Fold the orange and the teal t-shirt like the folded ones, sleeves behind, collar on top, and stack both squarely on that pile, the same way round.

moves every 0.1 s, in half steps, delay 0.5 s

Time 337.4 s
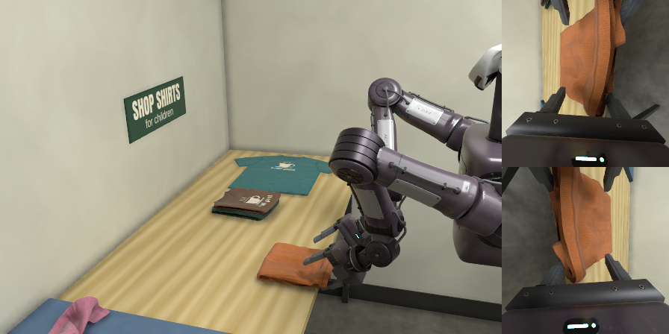C520 R545683559418557509445418518074e597578601 L535683529429556542554582482075e550578471

hold
hold
R501498497501500502489 L504498498500500500489
R503500497
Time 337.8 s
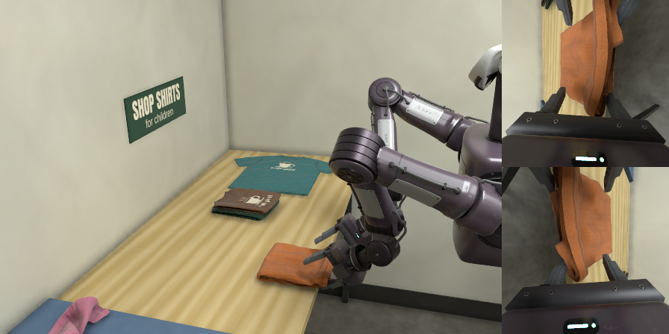C520 R545682559418557508445418518065e597578601 L535682529429556542554582482075e550578470

R506502498500500500478 L504502500500500500489
R506504498 L506504499
R507506497500500500467 L508504499500500500489
R509508496 L509506496
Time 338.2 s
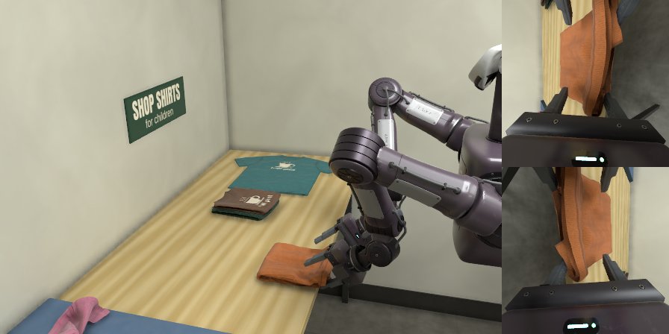C520 R545682559418556509446418518065e597578601 L535682529429556542554582482055e550578470

R509508496500500500485 L511510495500500500489
R509510496 L512512497
R511512495500502500490 L512512497501500502490
R513516495 L512514497
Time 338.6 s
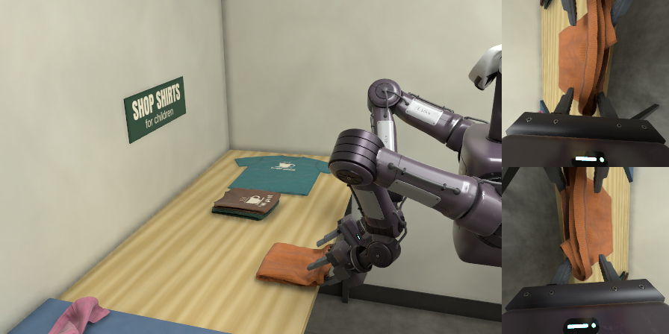C520 R546684558418556509446418518036e596579601 L536683529429557542554582482032e549579471

R511516495500500500497 L512516497500500500497
R509510496 L509510496
hold
hold
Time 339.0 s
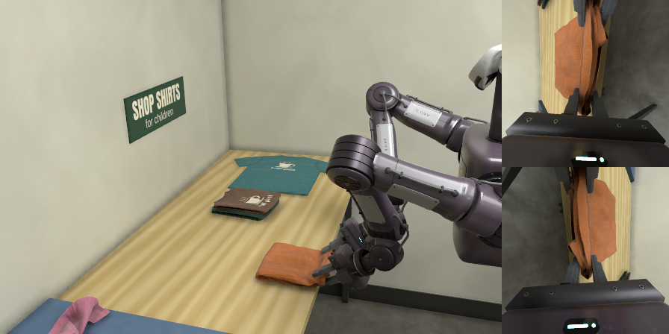C520 R548686558418556509446418518012e595583601 L538686528429556542554582482012e548583471

R503502497501500497495 L504502500499500498495
R503502497501500497495 L504502500499500498495
R504504498
hold
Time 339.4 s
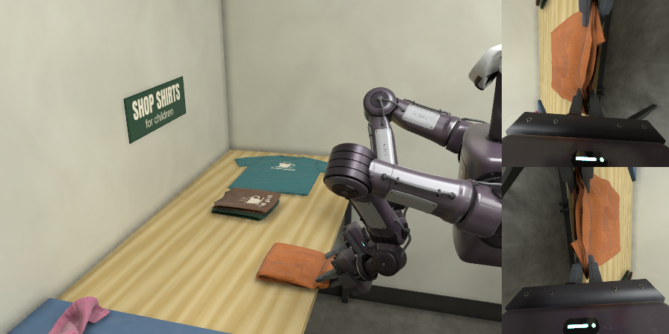C520 R549688557418556509446418518010e594585601 L539688527429556543554582482010e547586472

hold
hold
hold
hold
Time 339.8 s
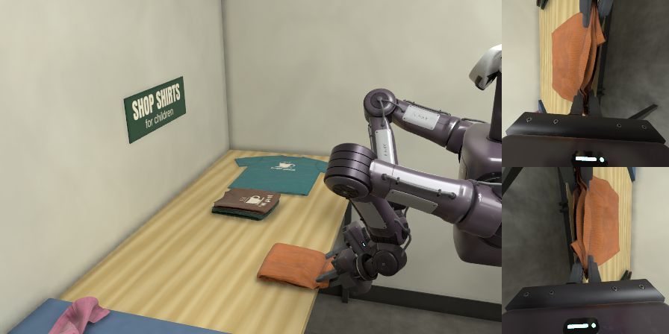C520 R549688557417555509447417518008e594586601 L539688528428555543553583482008e547586472

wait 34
R504500498 L504498498498500496500
R502494499497498493500 L502492499497500493500
R500488500498500490500 L500488500496500491500
R498482501498500490500e524486525 L498482501496500491500e508464479
R496478502497500488500e531490537 L496476502498500490500e503472457
R496474500497500488500e535496542 L496474502497500488500e500482444
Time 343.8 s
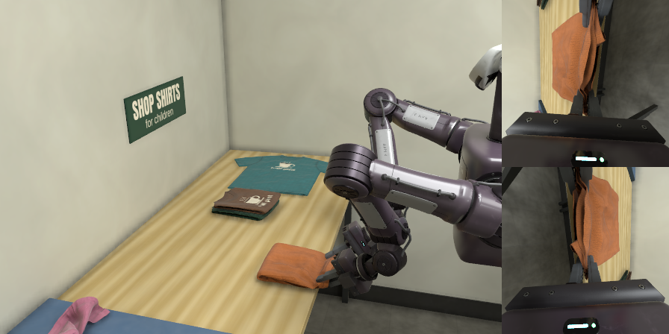C520 R549688557417556509447417518008e594586601 L539688528429556543554582482007e547585472

R496470500495500489500e539502544 L496470502495500487500e499490437
R494468501495500487500e538504543 L496468502495500487500e499496435
R494466501496500484500e535502535 L494464502496500486500e501498436
R496464500496500484500 L494464502496500484500
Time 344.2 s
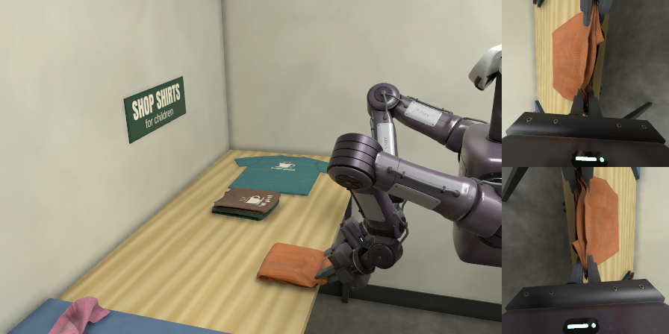C520 R548684558422562508440422520007e599582606 L538684528433562541559578480007e549579466

R498462501496500484500 L497464499495500483500
R498460501495500483500 L499462498495500483500
R500462500495500483500 L500462500494500485500
R502464499493500483500 L500462500494500485500
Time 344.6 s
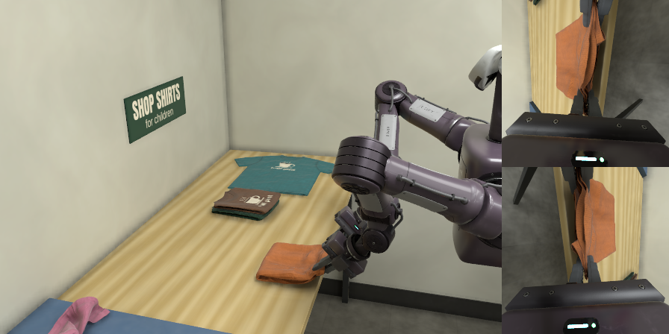C520 R546677558429570505433429522007e607583615 L536677528439569539567571477007e549577453

R502464499494500485500 L503462501495498483500
R502462499496500484500 L504464498495498483500
R506464498495500483500 L504464498493500483500
R506464498495500483500e512480497 L504464498493500483500
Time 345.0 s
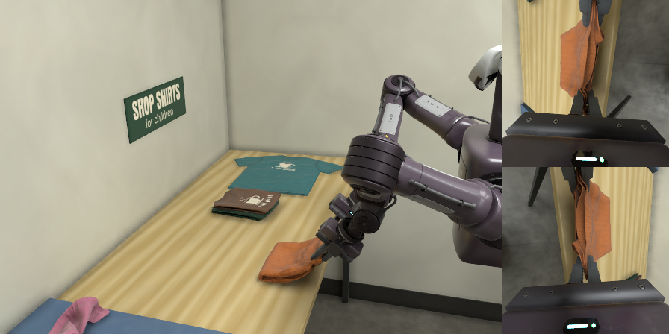C520 R546669558438578503424439525007e612578617 L536669528449578536575561474007e552572445

R506464498495500483500e512478497 L507464497496500484500
R506464498496500484500 L507464497496500484500
R507464497496500484500 L507464497495500483500e512484497
R510464498495500483500 L508464499495500483500
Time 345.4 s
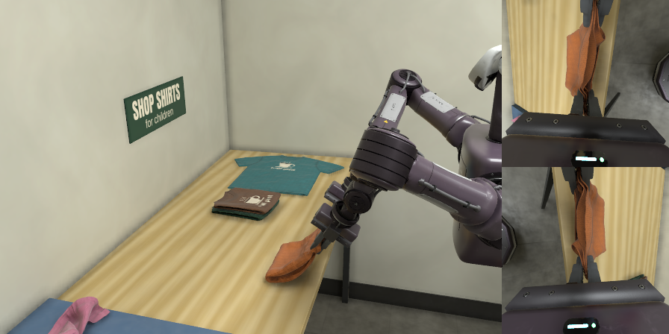C520 R546661558448586499417450527007e616574618 L536661528459586532582549472007e555569440

R509464496493500483500 L510464498493500483500
R509466496493502483500 L509466496493500483500
R509466496496500484500 L509464496496500484500
R511464495496500484500e504478485 L513464495496500484500
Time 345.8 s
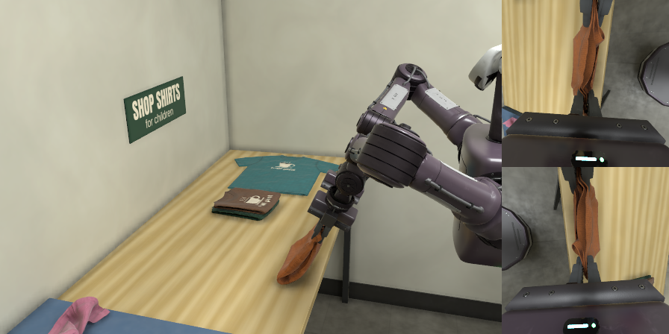C520 R547653558459591496412462529007e619570617 L537653528471591529588538471007e558565438

R515464494495500483500e506474484 L517464495493500483500
R519464494495500483500 L519464494493500483500
R520468496496500484500 L519468494496500484500
R521472493496500486500 L519472494496500486500
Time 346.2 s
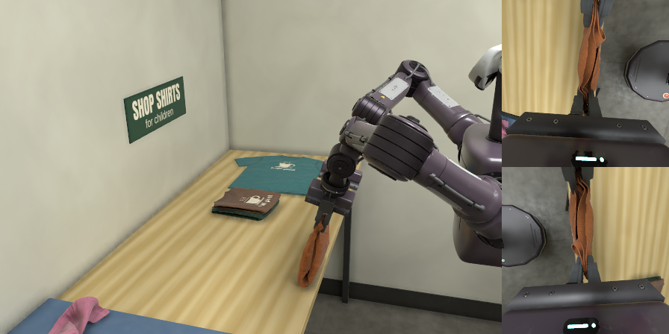C520 R549646557471595491408475530007e620567616 L539646527482595525592525469007e560563438

R520474491495500487500 L520474491495500487500e510484509
R518476492495500489500 L520474491495500489500e515480509
R517478495498500490500 L517478495496500491500e509486507
R517480495498500490500e503484488 L516482496496500491500
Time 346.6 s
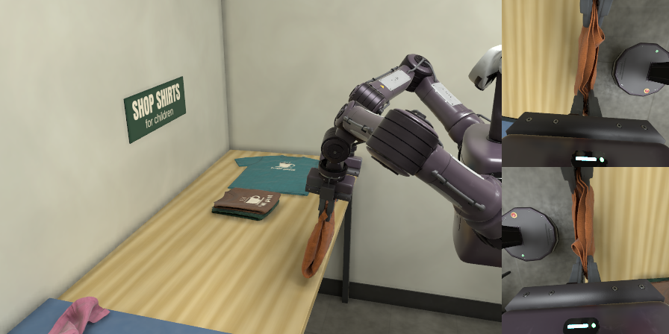C520 R552638556483598487406488531007e621563613 L542638526494598521594512469007e561561438

R514486496497500493500e508482488 L513486495497500493500
R511488495498500494500e506486489 L511488495498500494500
Re501492493 L507492497
hold
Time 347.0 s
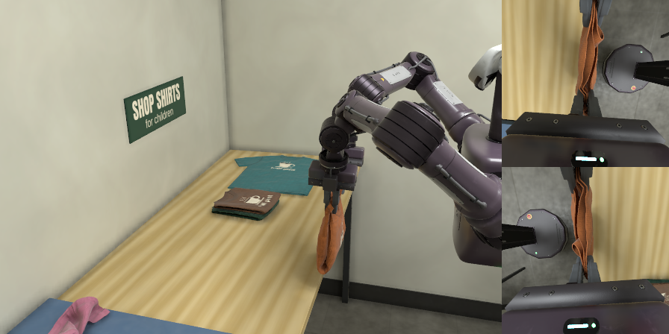C520 R556633555491598485405496531007e621561612 L546633525502598518595504468007e564558439

hold
hold
hold
hold
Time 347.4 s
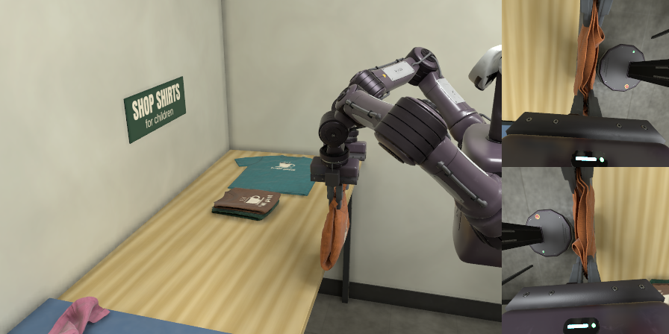C520 R558630554495598483405501531007e623558610 L548630524506599516595499468007e564557439

hold
hold
hold
hold
